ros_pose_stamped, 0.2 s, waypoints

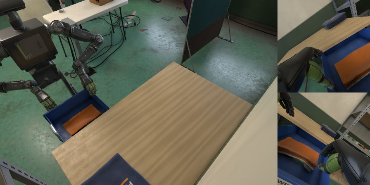R 317 -101 846, 45 12 -88, 89 6 46, 25, tips 15 25 125, 21 64 126, 4 66 125, -12 67 122, -28 67 109. L 404 152 859, 30 -14 -94, -95 -1 -30, 96, tips 15 12 123, 21 -106 124, 4 -106 125, -12 -107 122, -28 -102 104. Base. Camera 1343 -127 1849, -50 42 -76, 68 73 -5
right_pose: {position: {x: 0.3172, y: -0.1006, z: 0.8459}, orientation: {x: 0.656, y: 0.715, z: 0.204, w: 0.128}}
right_gripper: {position: 0.0254}
right_thumb: {thumb_x: 0.0151, thumb_y: 0.0249, thumb_z: 0.1246}
right_index: {index_x: 0.0208, index_y: 0.0641, index_z: 0.1259}
right_middle: {middle_x: 0.0038, middle_y: 0.0665, middle_z: 0.1253}
right_ring: {ring_x: -0.0124, ring_y: 0.0668, ring_z: 0.1218}
right_little: {little_x: -0.0275, little_y: 0.0668, little_z: 0.1090}
left_pose: {position: {x: 0.4044, y: 0.1521, z: 0.8593}, orientation: {x: -0.692, y: 0.703, z: -0.156, w: 0.058}}
left_gripper: {position: 0.0960}
left_thumb: {thumb_x: 0.0147, thumb_y: 0.0121, thumb_z: 0.1230}
left_index: {index_x: 0.0211, index_y: -0.1059, index_z: 0.1241}
left_middle: {middle_x: 0.0042, middle_y: -0.1061, middle_z: 0.1250}
left_ring: {ring_x: -0.0125, ring_y: -0.1067, ring_z: 0.1217}
left_little: {little_x: -0.0279, little_y: -0.1018, little_z: 0.1036}
base: {forward: 0.0000, left: 0.0000, turn_left: 0.000}

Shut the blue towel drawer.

right_pose: {position: {x: 0.2392, y: -0.0962, z: 0.8359}, orientation: {x: 0.623, y: 0.715, z: 0.251, w: 0.195}}
right_gripper: {position: 0.0093}
right_thumb: {thumb_x: 0.0152, thumb_y: 0.0327, thumb_z: 0.1246}
right_index: {index_x: 0.0208, index_y: 0.0526, index_z: 0.1260}
right_middle: {middle_x: 0.0038, middle_y: 0.0584, middle_z: 0.1254}
right_ring: {ring_x: -0.0124, ring_y: 0.0577, ring_z: 0.1218}
right_little: {little_x: -0.0276, little_y: 0.0586, little_z: 0.1090}
left_pose: {position: {x: 0.3820, y: 0.1868, z: 0.8793}, orientation: {x: -0.689, y: 0.706, z: -0.155, w: 0.054}}
left_thumb: {thumb_x: 0.0148, thumb_y: 0.0121, thumb_z: 0.1232}
left_index: {index_x: 0.0210, index_y: -0.1061, index_z: 0.1244}
left_middle: {middle_x: 0.0043, middle_y: -0.1058, middle_z: 0.1256}
left_ring: {ring_x: -0.0124, ring_y: -0.1069, ring_z: 0.1217}
left_little: {little_x: -0.0279, little_y: -0.1045, little_z: 0.1017}
base: {forward: 0.0000, left: -0.0008, turn_left: 0.000}
